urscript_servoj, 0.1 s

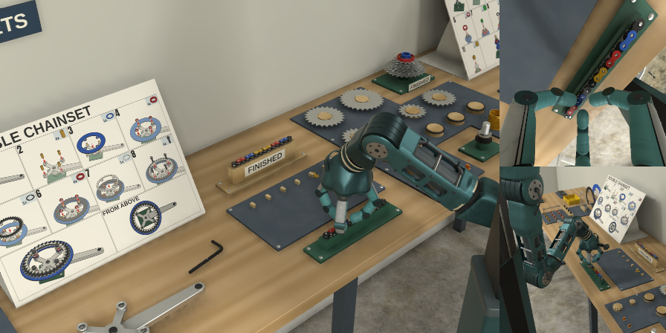R joints -77 -5 128 -18 -86 -156, 182 290 38, 0 0 -100, -67 -74 0, 22, tips 0 -19 136, 17 10 136, -16 9 136. Torso joints 732. Base. Camera -808 364 843, 82 9 -56, 9 -100 -3
servoj([-1.3439, -0.0918, 2.2334, -0.3157, -1.5083, -2.7196])
rq_move(217)
set_thumb([0.000, -0.019, 0.136])
set_index([0.017, 0.010, 0.136])
set_middle([-0.016, 0.009, 0.136])
set_torso([0.732])
set_base([0.000, 0.000, 0.0000])

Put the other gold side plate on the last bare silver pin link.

servoj([-1.3438, -0.0829, 2.2497, -0.3151, -1.5328, -2.7279])
set_index([0.017, 0.010, 0.137])
set_middle([-0.017, 0.009, 0.136])
set_base([0.000, 0.000, -0.0005])
